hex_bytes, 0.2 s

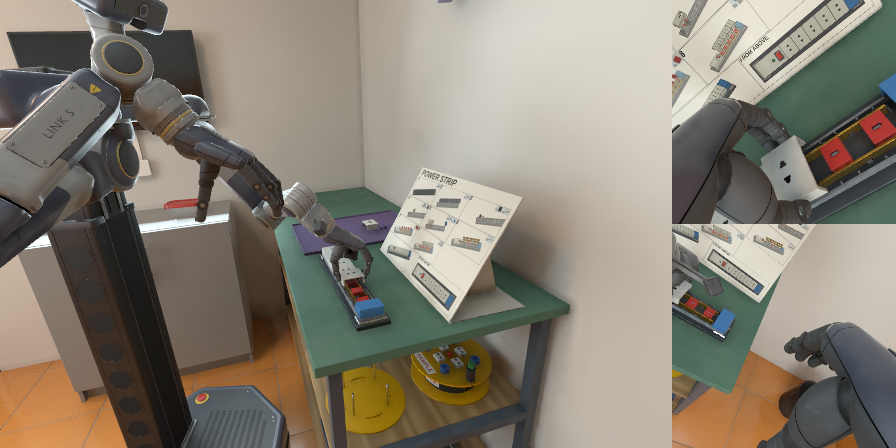R -164 141 503, 0 100 0, 98 0 18, 96, tips 15 -12 123, 21 106 124, 4 106 125, -13 107 122, -28 104 102. L 14 401 756, 0 100 0, -97 0 -24, 49, tips 15 -14 124, 23 -78 125, 6 -78 125, -10 -43 56, -22 -42 51. Base. Camera 454, -2 33 95, 100 6 0

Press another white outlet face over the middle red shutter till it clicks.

8008008008008008000008008008008008008008008008008008008008008008007F57FF8278017D47E5A2B800800800800800800800800800800800800800800800800800800
